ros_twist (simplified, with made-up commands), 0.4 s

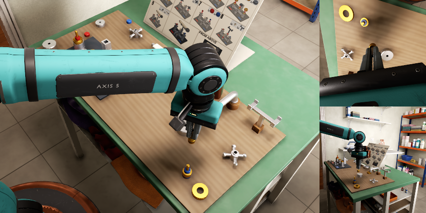R 547 -201 122, 0 -1 -100, -50 87 0, 5. Camera 198 -506 790, 39 49 -78, 79 -61 1

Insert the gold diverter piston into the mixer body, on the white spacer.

twist: {linear: {x: -0.017, y: 0.238, z: 0.033}, angular: {x: 0.00, y: 0.00, z: 0.00}}
gripper: {position: 0.000}
